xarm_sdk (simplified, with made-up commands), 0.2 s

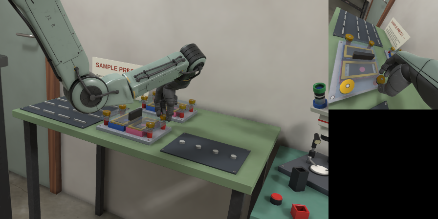R 535 -236 66, 2 1 -100, 76 65 2, 31, tips 14 30 148, 31 80 150, 8 81 150, -13 49 76. Camera -490 -542 431, 91 27 -31, 31 -95 8
arm.set_servo_cartesian([535.4, -236.1, 65.8, 179.0, 0.2, 130.8])
arm.set_gripper_position(231)
arm.move_thumb(13.6, 30.3, 148.5)
arm.move_index(30.6, 80.5, 150.0)
arm.move_middle(7.6, 80.8, 149.5)
arm.move_ring(-13.3, 48.6, 76.3)

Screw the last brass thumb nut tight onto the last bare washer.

arm.set_servo_cartesian([533.6, -237.6, 65.9, 179.2, 0.0, 130.8])
arm.set_gripper_position(240)
arm.move_thumb(18.7, 30.3, 148.5)
arm.move_ring(-13.3, 48.6, 77.2)
